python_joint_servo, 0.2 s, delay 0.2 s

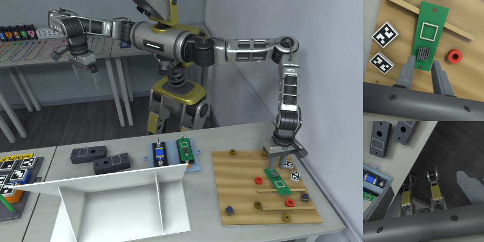R joints 110 33 -88 105 -71 98 -106, 391 -99 310, 0 0 -100, 0 -100 0, 110. L joints 79 122 -108 100 89 -58 26, 147 619 65, 6 7 -100, 75 -67 0, 29. Torso joints 432. Base. Camera 819 700 772, -61 -48 -63, -60 80 -2
right.servo_j([1.913, 0.574, -1.536, 1.840, -1.232, 1.703, -1.847])
right.gripper.move(0.110)
left.servo_j([1.377, 2.131, -1.882, 1.744, 1.548, -1.006, 0.456])
left.gripper.move(0.029)
torso.move(0.432)
base.move(0.000, 0.000, 0.000)

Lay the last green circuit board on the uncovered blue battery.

right.servo_j([1.905, 0.576, -1.541, 1.847, -1.241, 1.695, -1.845])
left.servo_j([1.451, 2.095, -2.004, 1.693, 1.522, -0.939, 0.448])
torso.move(0.437)
